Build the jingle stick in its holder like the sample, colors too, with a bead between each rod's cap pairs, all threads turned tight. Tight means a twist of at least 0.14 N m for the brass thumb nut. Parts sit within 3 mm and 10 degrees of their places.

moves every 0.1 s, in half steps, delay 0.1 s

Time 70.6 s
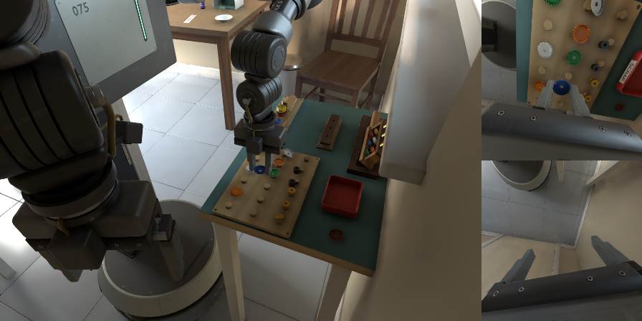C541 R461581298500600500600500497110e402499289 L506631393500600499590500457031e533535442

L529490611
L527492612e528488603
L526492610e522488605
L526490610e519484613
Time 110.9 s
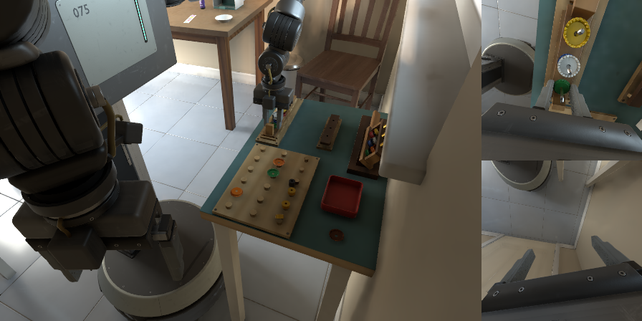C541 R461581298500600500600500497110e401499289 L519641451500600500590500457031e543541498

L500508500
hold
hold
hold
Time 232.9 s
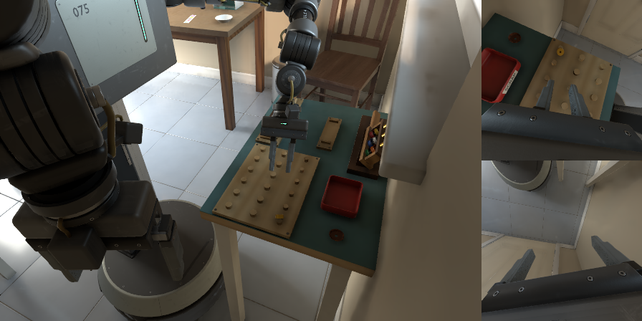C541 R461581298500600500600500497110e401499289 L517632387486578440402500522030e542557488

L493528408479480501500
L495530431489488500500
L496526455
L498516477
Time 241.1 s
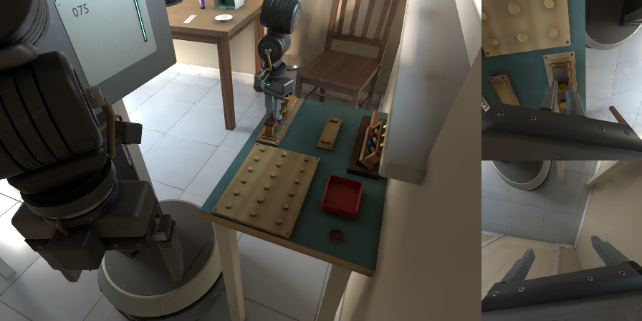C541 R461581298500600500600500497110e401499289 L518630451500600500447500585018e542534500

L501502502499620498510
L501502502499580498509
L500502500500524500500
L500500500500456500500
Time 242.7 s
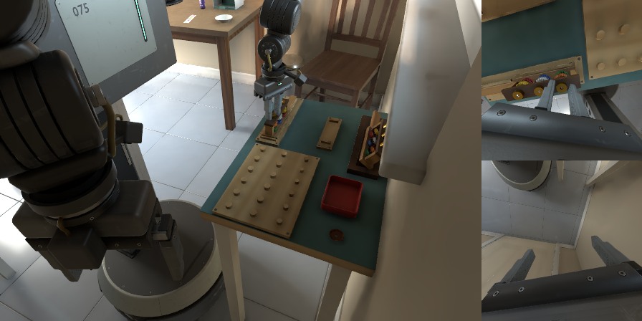C541 R461581298500600500600500497110e401499289 L519631451500600500438500421027e542534499

L500500500500370500500
L500500500500368500500
L498500501500368500500e500500500
L500500500500370500500
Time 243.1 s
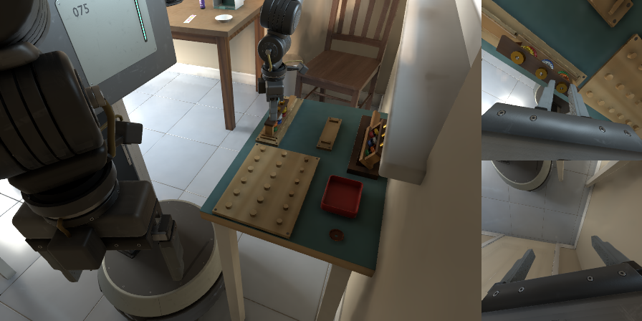C541 R461581298500600500600500497110e401499289 L519631451500600500520500402027e542534499

L500500500500370500500
L500500500500368500500e500500500
L500500500500368500500
L500500500500370500500
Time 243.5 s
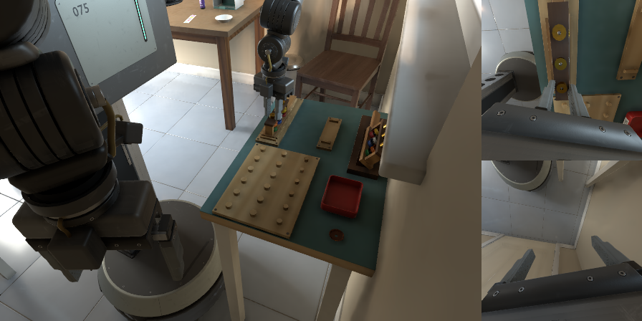C541 R461581298500600500600500497110e401499289 L519631451500600500588500452027e542534499

L500500500500370500500e500500500
L500500500500370500500
L500500500500368500500e500492496
L498500501500370500500
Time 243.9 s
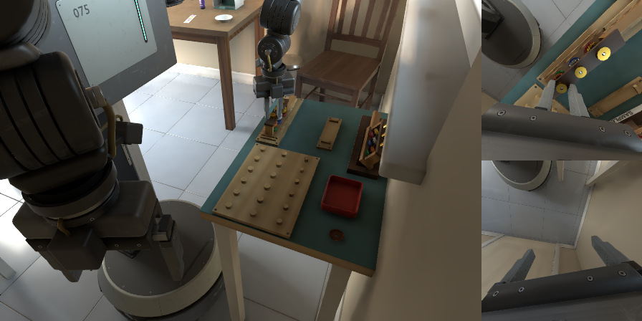C541 R461581298500600500600500497110e401499289 L519631451500600500593500536027e542534499

L500500500500376500485
L498502501500416500500
hold
L500500500500492500500
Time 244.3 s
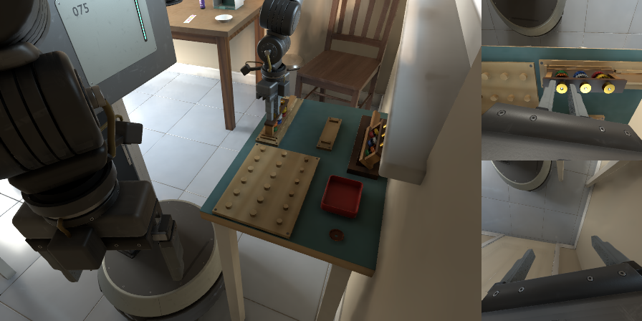C541 R461581298500600500600500497110e401499289 L519631451500600500558500582018e542534499

hold
hold
L500500500500502500493
L500500500500500500504
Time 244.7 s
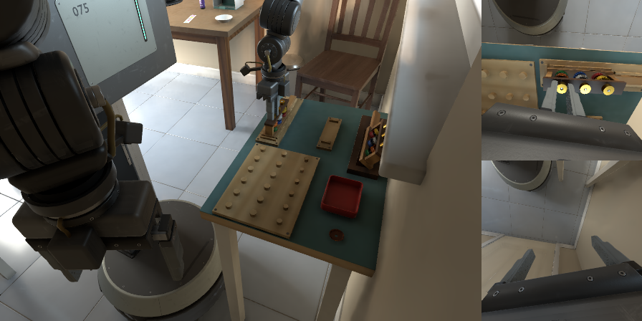C541 R461581298500600500600500497110e401499289 L519631451500600500557500582018e542534499

hold
hold
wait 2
L500500500500548500500
L500500500500594500500e500496500
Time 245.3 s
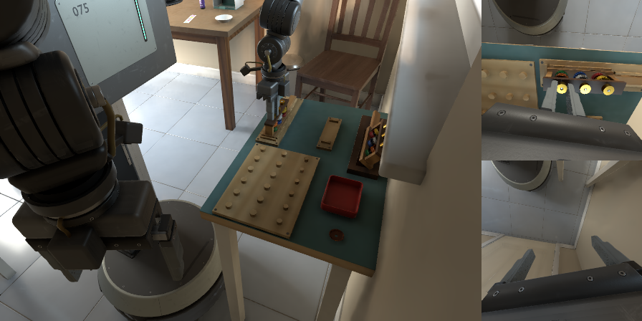C541 R461581298500600500600500497110e401499289 L519631451500600500564500577018e542534499

L500500500500622500500
L500500500500624500500
L500500500500624500500
L500500500500626500500e500496500
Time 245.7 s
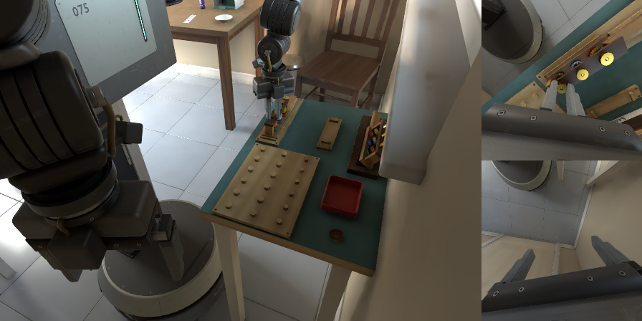C541 R461581298500600500600500497110e401499289 L519631451500600500599500516018e542534499

L500500500500626500500
L500500500500626500500
L500500500500624500500
L500500500500626500500e500498500
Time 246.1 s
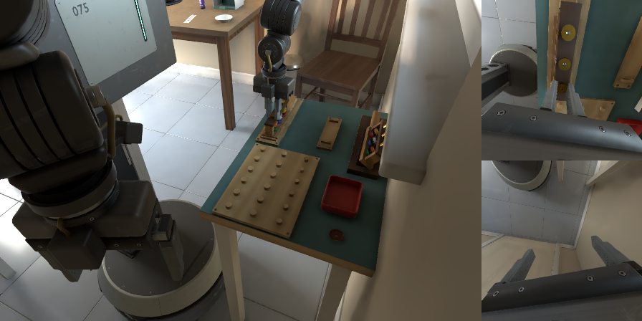C541 R461581298500600500600500497110e401499289 L519631451500600500572500430018e542534499

L500500500500626500500
L500500500500626500500
L500500500499624498500e500498500
L500500500499624498500
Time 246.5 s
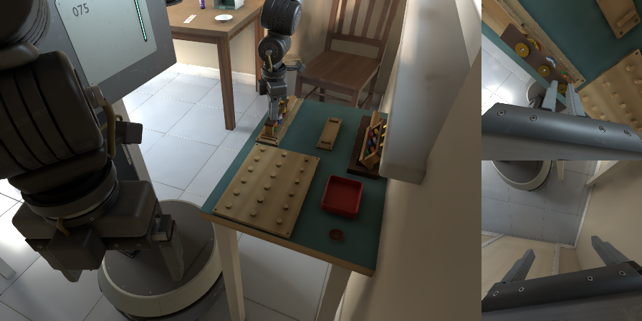C541 R461581298500600500600500497110e401499289 L519631451500600500496500400018e542534499

L500500500500624500500
L498500501500626500500
L498500501500626500500e500500500
L498500501500626500500
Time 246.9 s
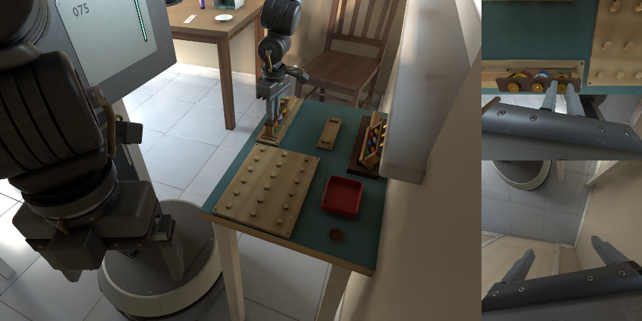C541 R461581298500600500600500497110e401499289 L519631451500600500423500436018e542534499

L500500500500624500500
L500500500500624500500e501498502
L500500500500626500500
L500500500500624500500
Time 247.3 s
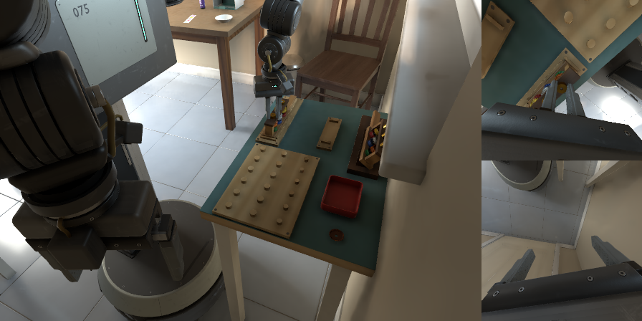C541 R461581298500600500600500497110e401499289 L519631451500600500401500514018e542534499

L500500500500624500500e501498502
L500500500500626500500
L500500500499626498500
L500500500500626500500e501498502
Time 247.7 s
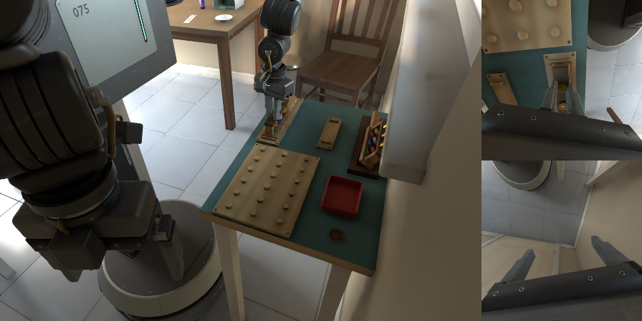C541 R461581298500600500600500497110e401499289 L519631451500600500443500582018e542534499

L500500500500626500500
L500500500500618500510
L500500500500576500509
L500500500500522500500
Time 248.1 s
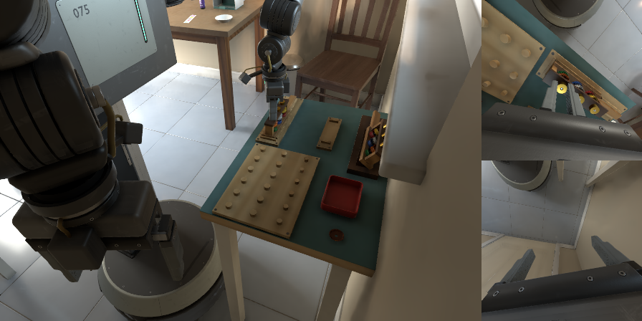C541 R461581298500600500600500497110e401499289 L519631451500600500509500600018e542534499

L500500500500454500500e500494496
L500498500500404500500
L500498500500376500500
L499500503500370500500e500502504
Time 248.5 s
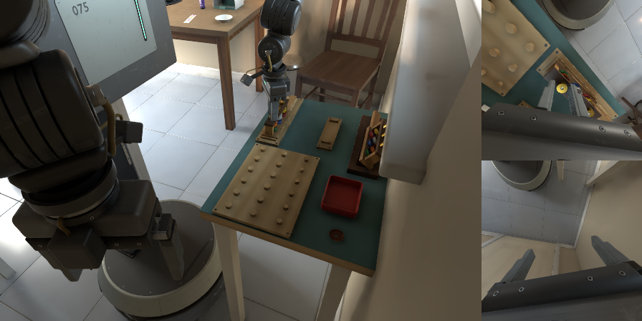C541 R461581298500600500600500497110e402499289 L519631451500600500475500597027e542534499

L501500502500370500500
L500500500500368500500e500496500
L500500500500368500500
L500500500500370500500
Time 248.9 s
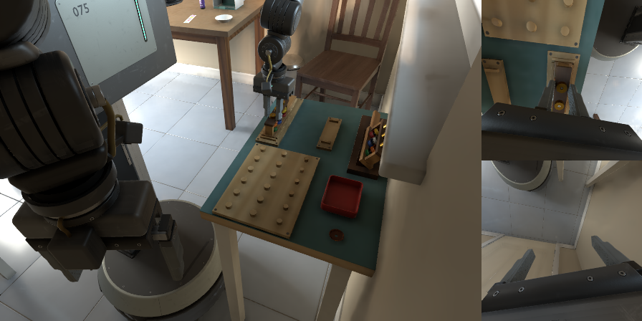C541 R461581298500600500600500497110e401499289 L519631451500600500410500543027e542534499

L500500500500368500500e499500498
L500498500500368500500
L500498500500370500500
L498500501500370500500e500498500
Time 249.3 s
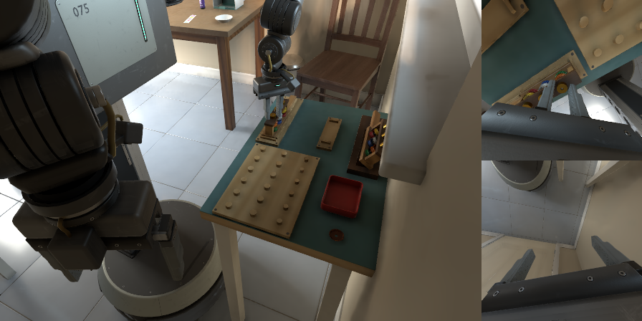C541 R461581298500600500600500497110e401499289 L519631451500600500414500449027e542534500

L500500500500368500500
L500500500500370500500
L500500500500370500500e500496496
L500500500500368500500
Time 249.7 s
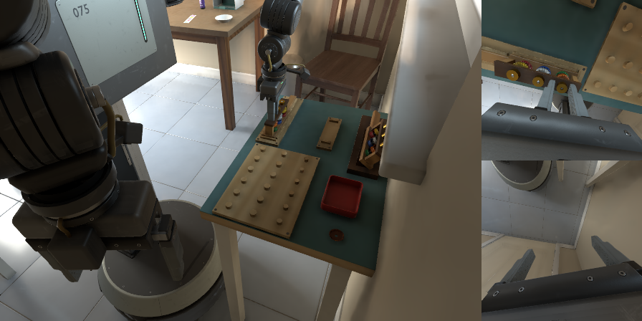C541 R461581298500600500600500497110e401499289 L519631451500600500473500404027e542534500

L500498500500368500500
L498500501500370500500
L500500500500370500500
L500500500500370500500e500500500
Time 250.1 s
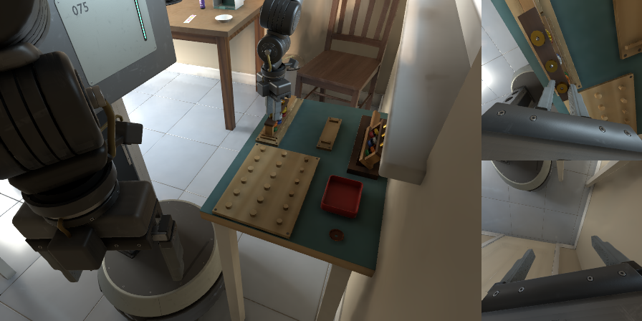C541 R461581298500600500600500497110e402499289 L519631451500600500557500418027e542534499

L500500500500370500500
L500500500500370500500e500494496
L500498500500370500500
L500500500500368500500
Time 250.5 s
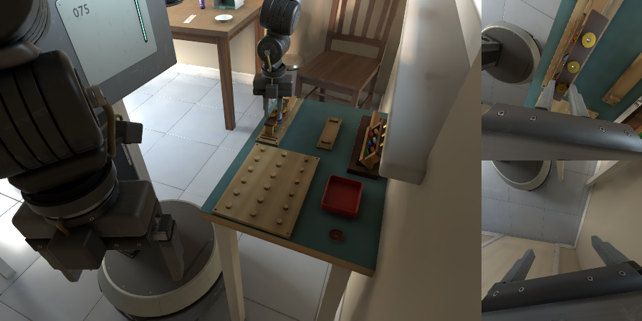C541 R461581298500600500600500497110e401499289 L519631451501600500600499500027e542533499

L498500501498368501500e500500504
L500500500498376501485
L500498500500418500500
L500500500501462502500
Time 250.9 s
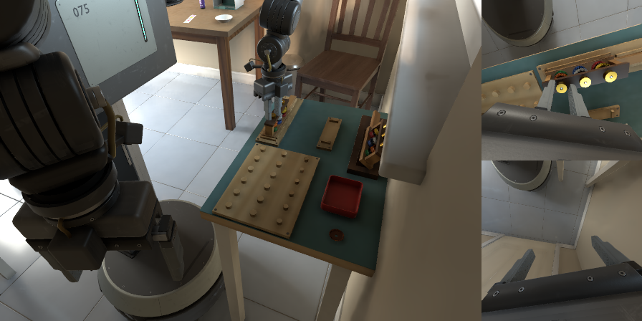C541 R461581298500600500600500497110e401499289 L519631451500600500571500570023e542534499

hold
hold
hold
L500500500500502500492
hold
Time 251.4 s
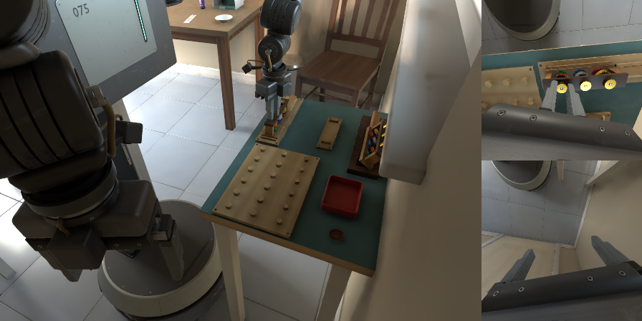C541 R461581298500600500600500497110e401499289 L519631451500600500569500573018e542534499

hold
L500500500500548500500
L500500500500596500500e500500500
L500500500500628500500
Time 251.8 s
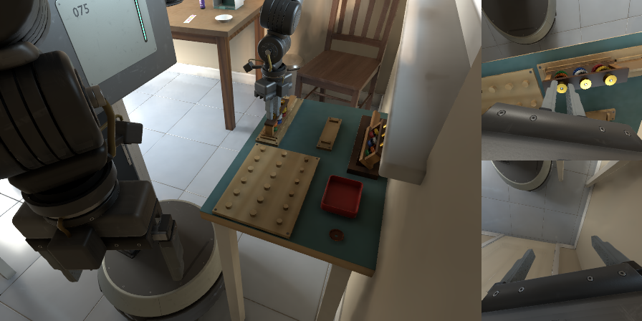C541 R461581298500600500600500497110e401499289 L519631451500600500587500550018e542534499

L500500500500630500500e500494496
L500500500500630500500
L500500500500630500500
L498502501500632500500
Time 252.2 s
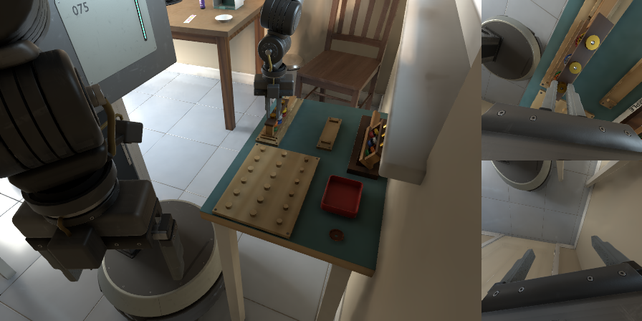C541 R461581298500600500600500497110e402499289 L519631451500600500594500466018e542534499

L498500501500632500500e499500498
L498500501500630500500
L500500500500630500500
L500500500500632500500e500498500
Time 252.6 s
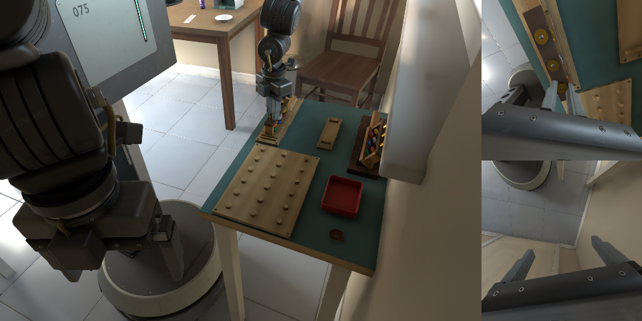C541 R461581298500600500600500497110e401499289 L519631451500600500535500406018e542534499

L500500500500632500500
L500500500500630500500
L500500500500632500500e500500500
L500500500500632500500
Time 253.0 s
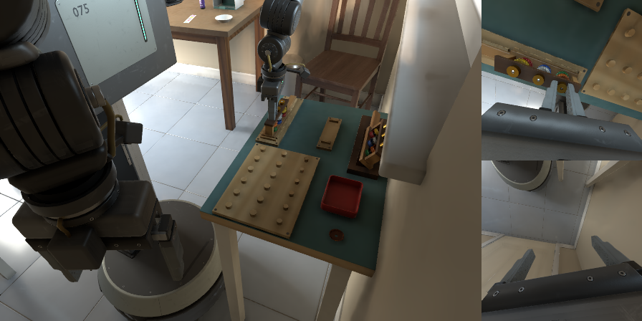C541 R461581298500600500600500497110e401499289 L519631451500600500450500414018e542534499

L500500500500632500500
L500500500500632500500e501498502
L500500500500632500500
L500500500500630500500
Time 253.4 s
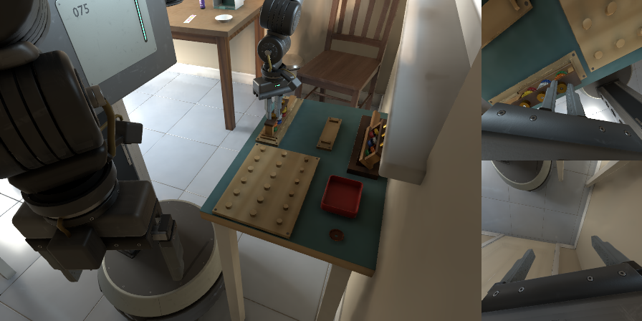C541 R461581298500600500600500497110e401499289 L519631451500600500404500473018e542534499

L500500500500630500500e500498500
L501500502500632500500
L501500502500632500500
L500500500500632500500e500500500
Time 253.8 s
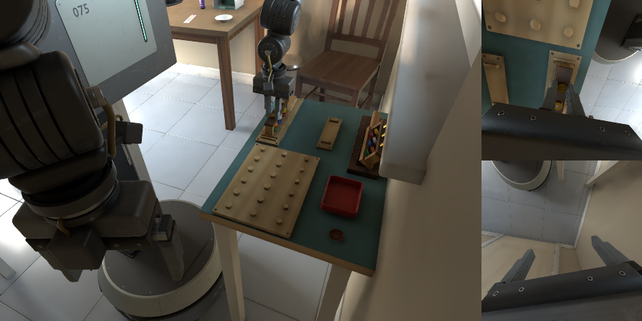C541 R461581298500600500600500497110e401499289 L519631451500600500423500564018e542534499

L500500500500632500500
L500500500500632500500
L500500500500624500510e500500500
L500500500500580500509
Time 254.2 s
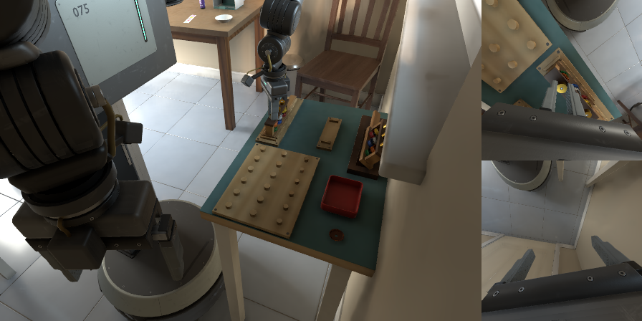C541 R461581298500600500600500497110e401499289 L519631451500600500499500600018e542534499

L500500500500524500500
L500500500500456500500
L500500500500404500500e500500500
L500500500500376500500
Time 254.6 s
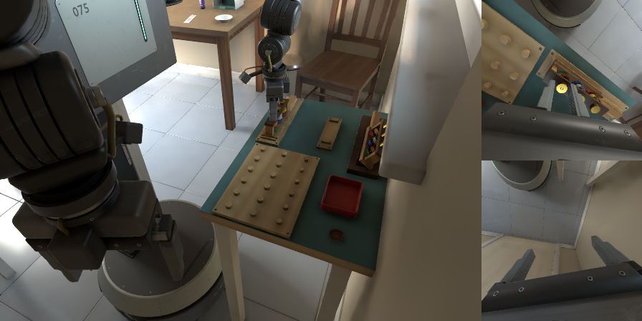C541 R461581298500600500600500497110e401499289 L519631451500600500495500600027e542534499

L498500501500368500500e500494496
L498500501500370500500
L500500500500370500500
L500500500500370500500
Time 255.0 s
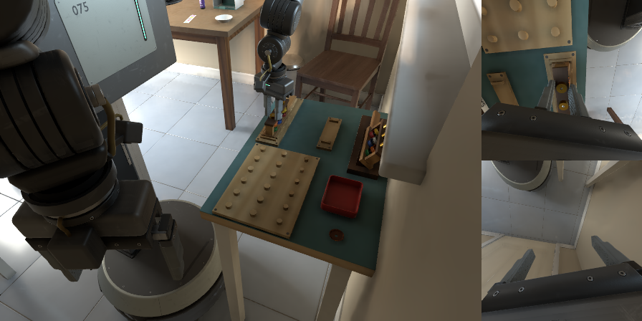C541 R461581298500600500600500497110e402499289 L519631451500600500414500552027e542534499

L500500500500370500500e500498500
L500500500500368500500
L500500500500368500500
L500498500500370500500e499496498
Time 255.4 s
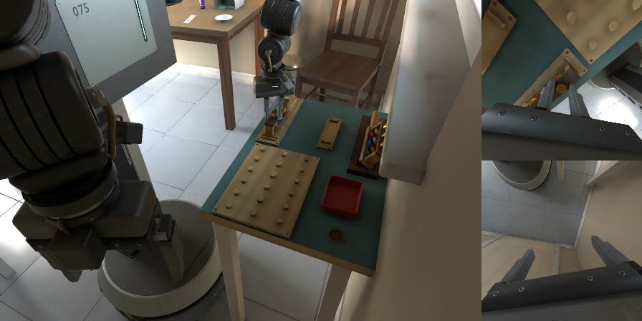C541 R461581298500600500600500497110e401499289 L519631451500600500405500467027e542534499

L500500500500370500500
L500498500500370500500
L498500501500368500500
L498500501500370500500e501498502
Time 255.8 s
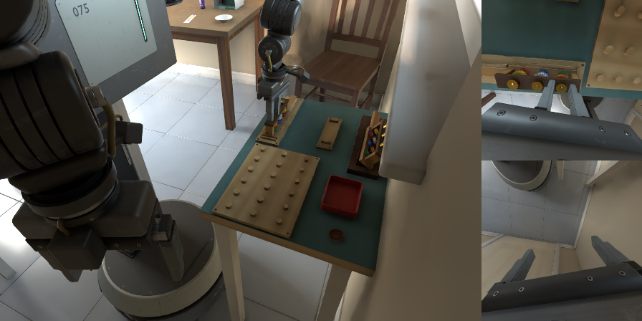C541 R461581298500600500600500497110e401499289 L519631451500600500454500411027e542534499

L500500500500368500500
L500498500500370500500
L500500500500370500500e500500500
L500500500500370500500
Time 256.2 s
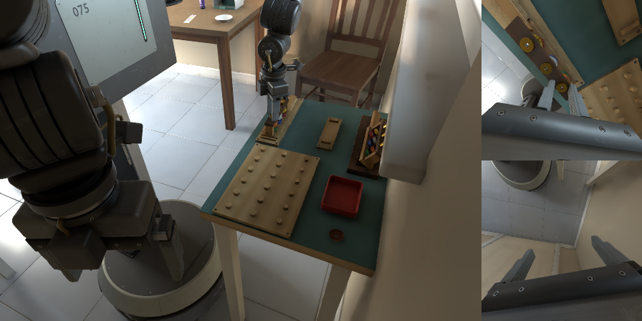C541 R461581298500600500600500497110e401499289 L518631451500600500548500412027e542534499

L500500500500370500500
L500500500500368500500e500496496
L500500500500368500500
L500498500500370500500
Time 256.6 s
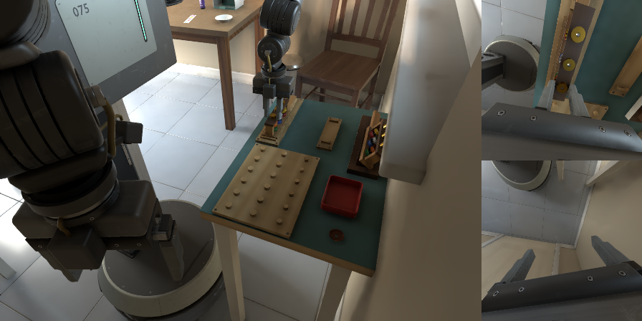C541 R461581298500600500600500497110e402499289 L519631451500600500598500480027e542533499

L498500501500370500500
L500500500500368500500e501500502
L500500500500378500484
L500500500500416500500
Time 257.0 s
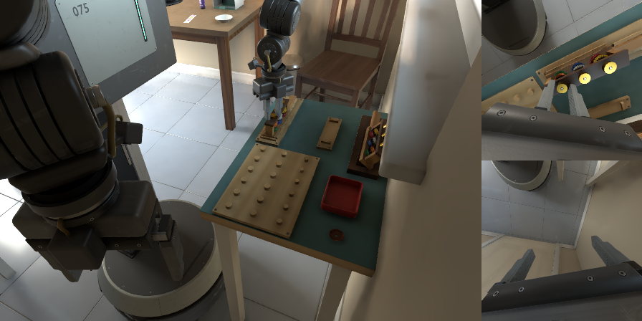C541 R461581298500600500600500497110e401499289 L519631451500600500579500561025e542534499

hold
hold
hold
L500500500498500501500
hold
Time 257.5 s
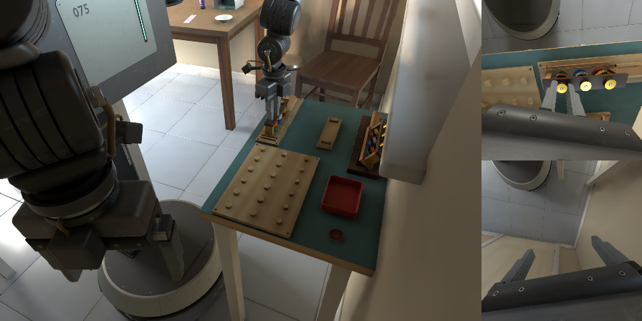C541 R461581298500600500600500497110e401499289 L519631451500600500568499573018e542534499

hold
L500500500500548500500e500492496
L500500500500598500500
L500500500500628500500
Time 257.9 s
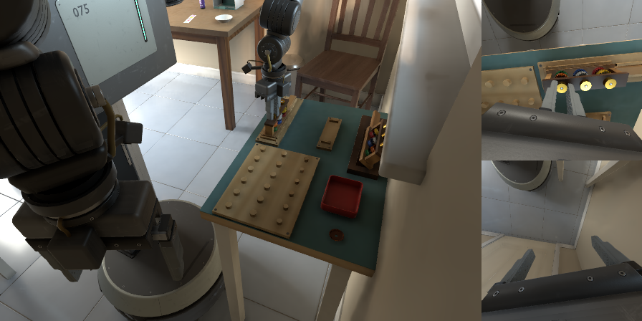C541 R461581298500600500600500497110e401499289 L519631451500600500574500567018e542534499

L498500501500630500500
L500500500500632500500e499498498
L500500500500632500500
L500500500502632499500
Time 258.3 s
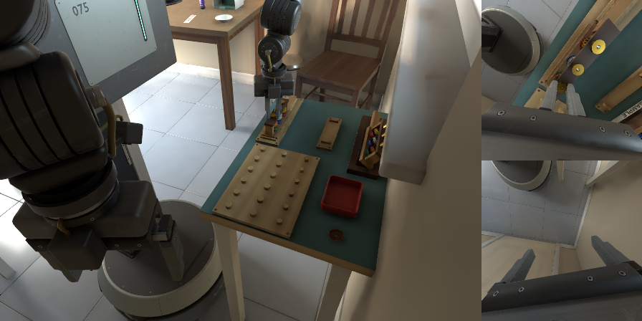C541 R461581298500600500600500497110e401499289 L519631451500600500597500477018e542533499

L500500500499632498500
L500500500500632500500e500500500
L500500500500630500500
L500500500500632500500
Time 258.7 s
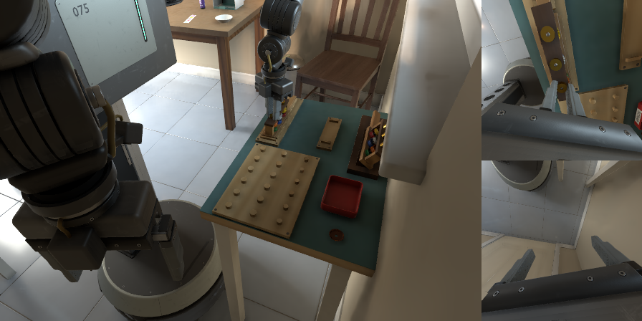C541 R461581298500600500600500497110e401499289 L519631451500600500545500411018e542534499

L500500500499634498500e500500500
L500500500500632500500
L500500500500632500500e500492496
L500500500500632500500
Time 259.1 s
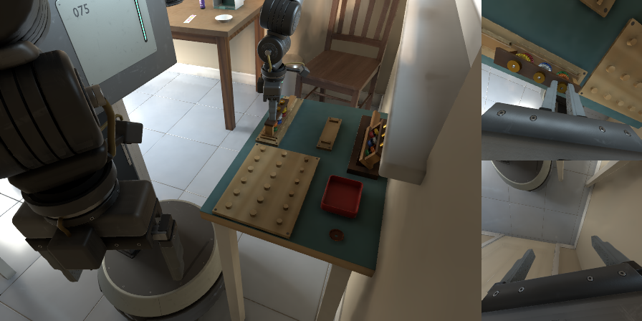C541 R461581298500600500600500497110e401499289 L519631451500600500470500405018e542534499

L500500500500630500504
L498500501500632500500
L498500501500632500500e501498502
L500500500500632500500
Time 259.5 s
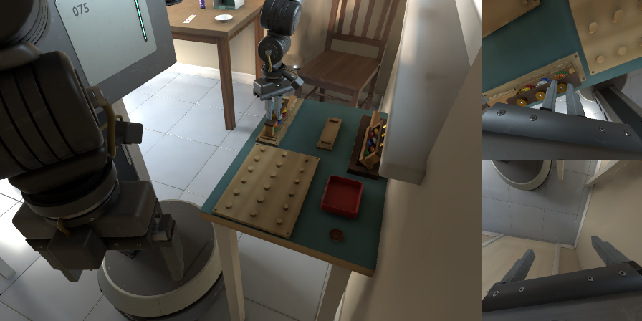C541 R461581298500600500600500497110e401499289 L519631451500600500404500472018e542534499

L500500500500632500500
L500500500500630500500
L500500500500632500500e501496502
L500500500500632500500
